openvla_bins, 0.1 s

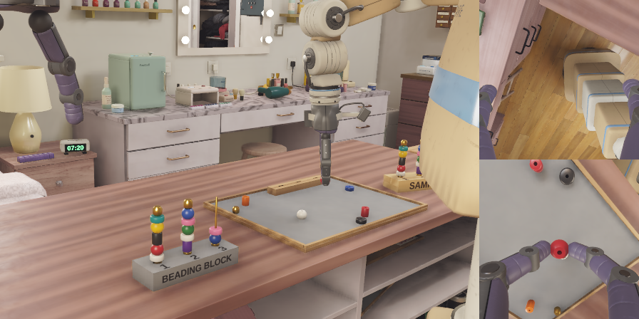R 171 33 1148, 4 97 24, -11 25 -96, 15, tips 0 -16 146, 0 16 146. L -194 -33 516, -3 97 25, 36 -22 91, 126, tips 0 75 146, 0 -74 147. Base. Camera 410, 4 -97 -25

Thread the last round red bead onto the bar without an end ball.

116 126 115 129 118 125 1 128 128 128 128 128 128 128 128 128 128 128 128 255 128 128 128 128 128 128 128 128 128
